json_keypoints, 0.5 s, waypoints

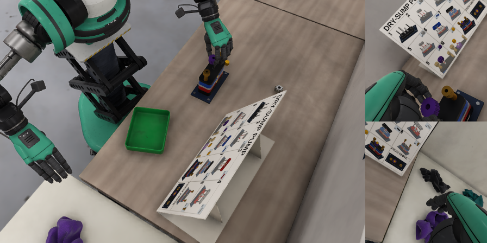R 461 -479 208, 0 0 -100, 100 0 0, 96, tips 15 -12 123, 21 106 124, 4 106 125, -13 107 122, -28 104 102. L 525 142 160, 5 -2 -100, -95 30 -6, 28, tips 15 -24 124, 21 -67 126, 4 -66 125, -12 -60 122, -28 -62 109. Base. Camera 953 -508 997, -34 39 -86, 74 67 1
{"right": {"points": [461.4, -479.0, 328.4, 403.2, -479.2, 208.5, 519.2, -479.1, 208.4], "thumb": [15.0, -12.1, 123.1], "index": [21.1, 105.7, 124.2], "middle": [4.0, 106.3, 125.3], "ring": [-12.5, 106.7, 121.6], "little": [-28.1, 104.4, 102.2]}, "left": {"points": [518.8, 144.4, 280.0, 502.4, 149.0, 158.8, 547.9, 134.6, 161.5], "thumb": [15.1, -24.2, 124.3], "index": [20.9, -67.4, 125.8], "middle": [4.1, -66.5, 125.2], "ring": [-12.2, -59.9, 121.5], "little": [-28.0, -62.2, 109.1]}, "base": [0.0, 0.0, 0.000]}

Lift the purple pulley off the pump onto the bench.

{"right": {"points": [461.7, -479.8, 327.8, 403.6, -479.8, 207.8, 519.6, -479.8, 207.7], "thumb": [14.9, -12.0, 123.1]}, "left": {"points": [541.1, 39.8, 261.3, 532.3, 39.9, 140.5, 565.0, 39.0, 142.5], "thumb": [16.3, -41.2, 120.3], "index": [20.2, -55.5, 122.7], "middle": [3.7, -61.6, 123.6], "ring": [-12.2, -60.5, 121.5], "little": [-27.9, -62.6, 109.1]}, "base": [0.1, -0.1, 0.000]}
